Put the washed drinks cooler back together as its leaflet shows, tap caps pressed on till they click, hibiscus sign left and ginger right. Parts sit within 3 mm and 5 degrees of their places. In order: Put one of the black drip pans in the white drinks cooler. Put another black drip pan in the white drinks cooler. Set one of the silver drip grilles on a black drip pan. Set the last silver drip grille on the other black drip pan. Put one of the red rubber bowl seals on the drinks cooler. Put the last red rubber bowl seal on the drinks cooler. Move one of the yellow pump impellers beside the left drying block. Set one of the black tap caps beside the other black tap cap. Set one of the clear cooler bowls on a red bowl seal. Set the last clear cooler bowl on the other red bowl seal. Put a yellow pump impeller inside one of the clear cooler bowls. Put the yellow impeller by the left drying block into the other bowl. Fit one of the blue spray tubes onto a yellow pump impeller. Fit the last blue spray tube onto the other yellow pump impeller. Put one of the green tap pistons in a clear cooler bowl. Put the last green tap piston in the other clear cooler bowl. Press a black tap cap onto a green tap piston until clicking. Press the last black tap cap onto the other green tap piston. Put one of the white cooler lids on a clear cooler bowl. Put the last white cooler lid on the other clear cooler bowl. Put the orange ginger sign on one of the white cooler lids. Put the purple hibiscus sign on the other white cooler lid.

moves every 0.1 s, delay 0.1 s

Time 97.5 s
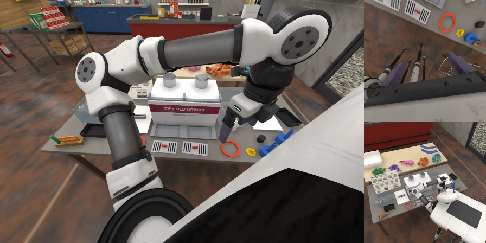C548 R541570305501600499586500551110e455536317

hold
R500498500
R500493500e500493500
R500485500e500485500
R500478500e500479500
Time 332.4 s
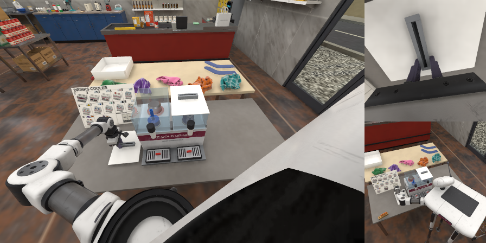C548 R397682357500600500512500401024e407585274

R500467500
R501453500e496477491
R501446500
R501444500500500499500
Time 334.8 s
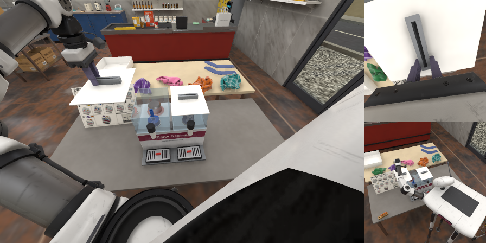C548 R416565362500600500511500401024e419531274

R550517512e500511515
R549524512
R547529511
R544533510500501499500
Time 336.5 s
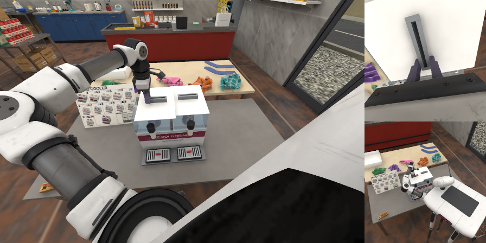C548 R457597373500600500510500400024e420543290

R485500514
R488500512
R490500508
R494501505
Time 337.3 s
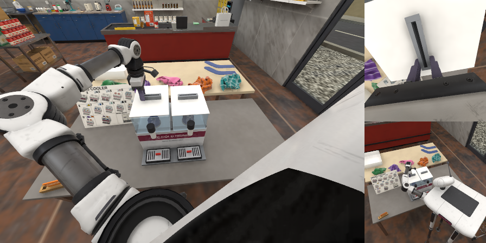C548 R449599379500600500510500401024e421546293

R500505500
R500504500500500500500
hold
hold
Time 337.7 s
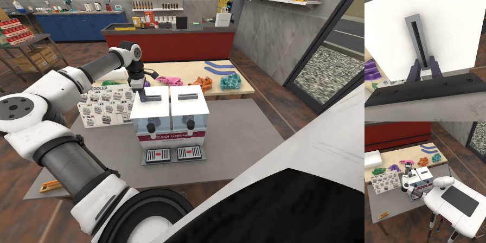C548 R449601379500600501510501400024e421547293

hold
R500501500501500501516
hold
hold
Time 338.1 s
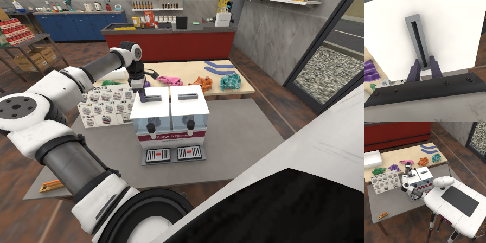C548 R449601379500600500510500400024e421547294

hold
R499498500
R500488500
R500477500
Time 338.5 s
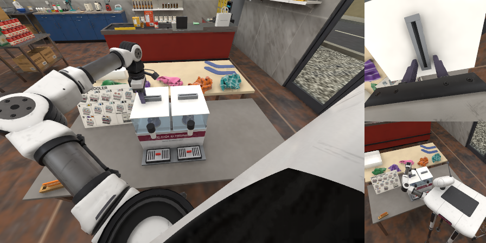C548 R449601379499600500510500400040e421546293

R498468498500504500500
R494466496500508500500
R487475491500510500500e497494491
R480487486500511500500e490501485
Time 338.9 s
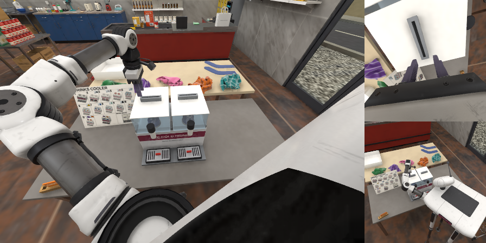C548 R446587377500600501501501400040e422541291

R471503479499515500500
R464516474499520500500
R457527470499525500500
R453533467500530500500
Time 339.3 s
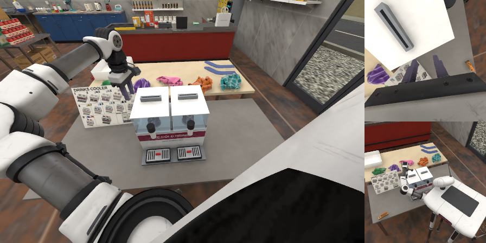C548 R432592367500600500473500404040e414546279

R454534467500532500500
R456532468499533500500
R458531470499534500500
R459530471499534500500
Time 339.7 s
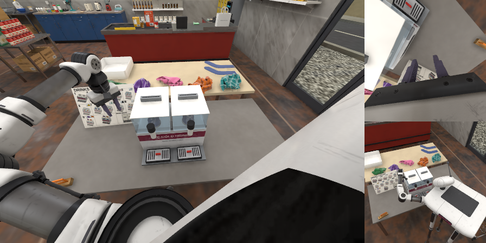C548 R414606354500600501432501427040e406556264

R460529471499534500500
R461528472499534501500
R461528473500534501500
R461528473500534500500
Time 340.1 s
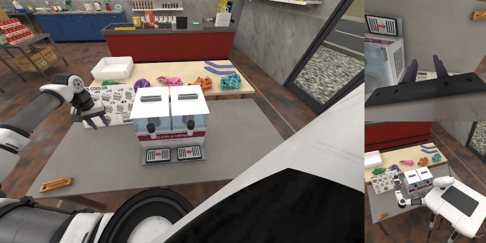C548 R397618342500600500405500467040e403565251

R461528472499534500500
R462528472499534500500
R461527473500534500500
R460528472500534501500
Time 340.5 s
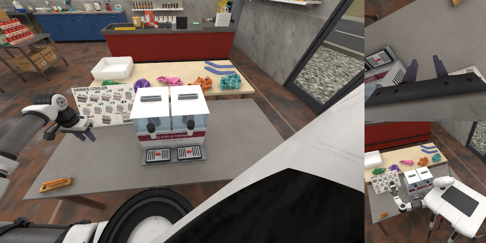C548 R383628331501600500400501510040e402570244

R459529471499533501500
R459529470499533501500
R457530470500534500500
R454532468500534500500
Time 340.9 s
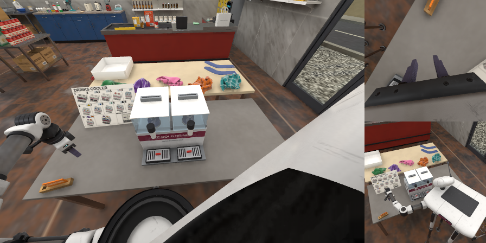C548 R364642317500600500420500560040e402578236

R453534467499533501500
R452534466499531501500
R453532467500527501500
R456530470500523501500
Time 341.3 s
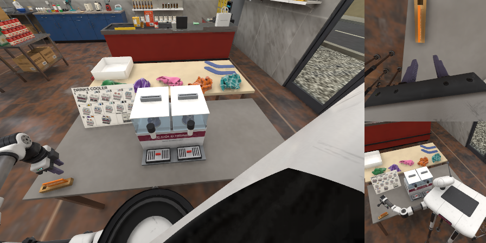C548 R345657303500600500453500588040e403585235

R465524476499517501500
R475517484500511501500
R486509492500506501500
R495503497
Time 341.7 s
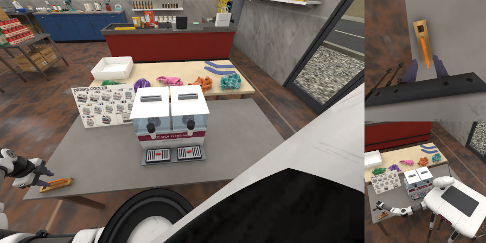C548 R334665295500600500469500595040e403588238

hold
hold
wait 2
R500500501
hold
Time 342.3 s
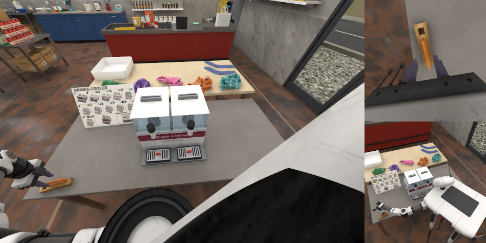C548 R334665295499600500470500595040e403589239

hold
hold
R499507501500500499480
R499513502
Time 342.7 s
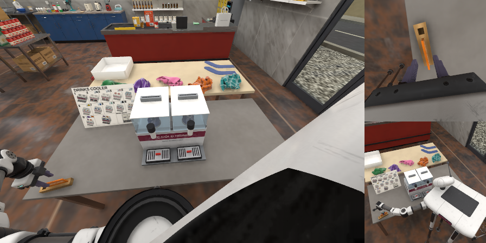C548 R334665295499600500470500595040e403589239

R499517502
R499516500
R499516500
R500517500
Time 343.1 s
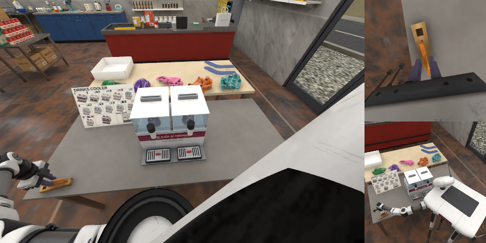C548 R333672296500600500470501595020e403592242

R500516500
R500514500
R499509500
hold
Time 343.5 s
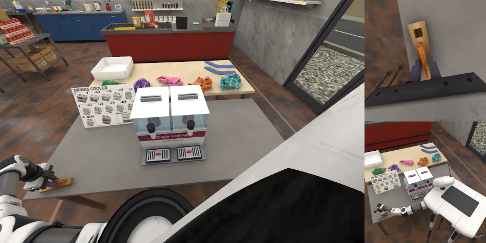C548 R333678296501600499470501595020e404595244

hold
hold
R500499500500500500480
hold
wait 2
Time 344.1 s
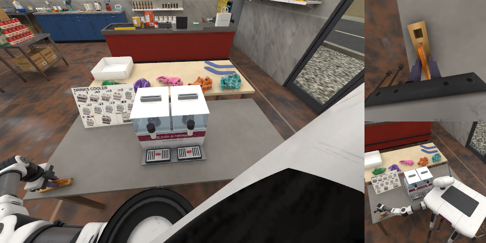C548 R333678296500600500470501595017e404596245

hold
hold
R500494500
R501484500
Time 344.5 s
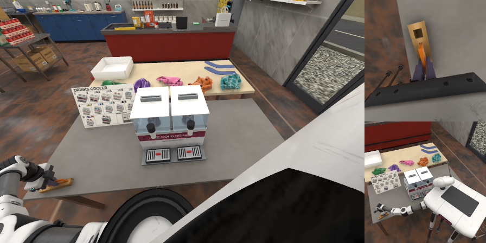C548 R333678296500600499470501595005e404596245

R501470500
R502459500
R505448502
R509441504500501500500e499473483
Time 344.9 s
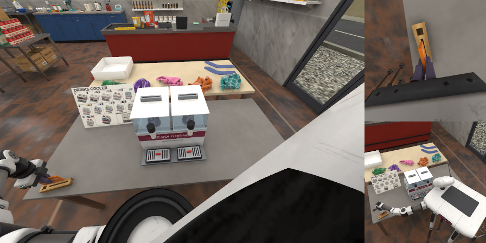C548 R334665296500600500470500595005e403590241

R515438507
R521440510500501499500
R528445514500502499500
R534452516
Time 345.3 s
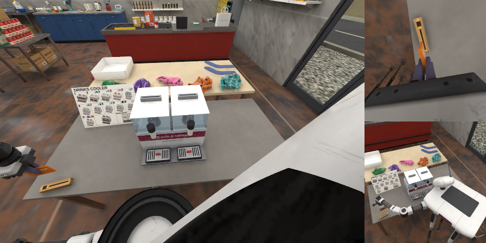C548 R342636300499600500472500596005e403575233

R541459520500501499500
R547465524500502499500
R552470527
R555472528500502499500
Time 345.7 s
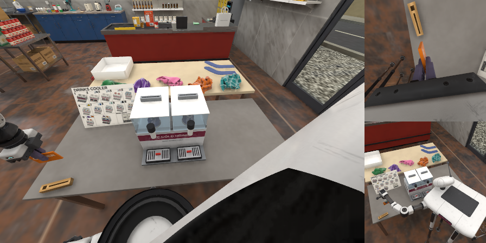C548 R358622308499600500474500597005e403568230

R556472529
R557472529500502499500
R557472529500502499500
R557473529500502499500
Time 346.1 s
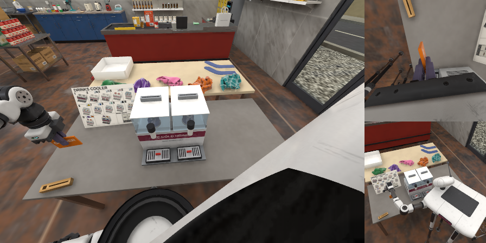C548 R380610320499600500477500597005e404561233

R557473530500502499500
R557474530500502499500
R557476529500502499500
R557477529500502500500
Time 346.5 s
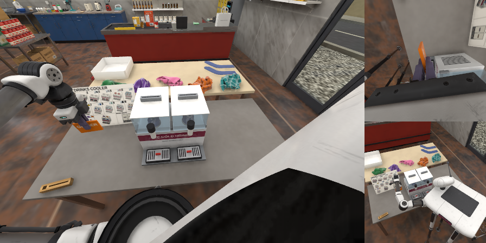C548 R407597334500600500480500598005e405552245

R557478529500502500500
R558479530501502499500
R558480530501502499500
R559481530500502500500
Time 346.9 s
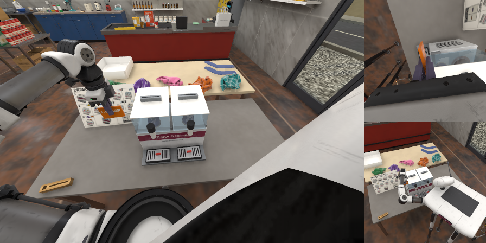C548 R431589347500600500482500598005e409545260

R559482530500502500500
R559484530501502500500
R559486530501502499500
R559486530501502499500
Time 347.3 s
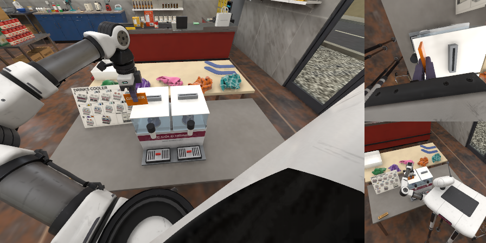C548 R452582358499600500485500599005e414540275

R560487530
R560488530501502500500
R560488530e536504549
R560488530e540507549
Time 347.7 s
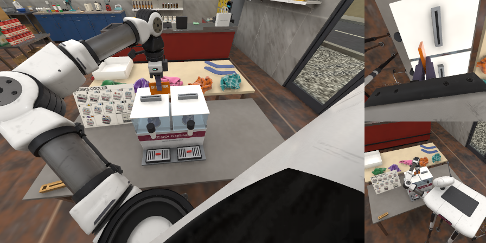C548 R477577371500600500487500599005e427536294

R557492529501501500500
R552498527
R542507522501501500500
R530519516
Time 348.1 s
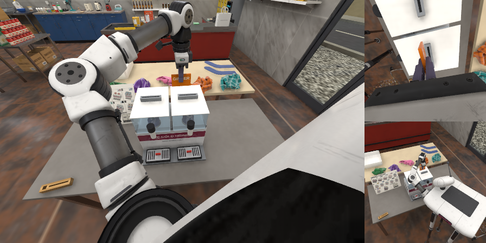C548 R500575382500600500489500599005e444537312

R518528510500501499500
R508530506
R503524502
hold
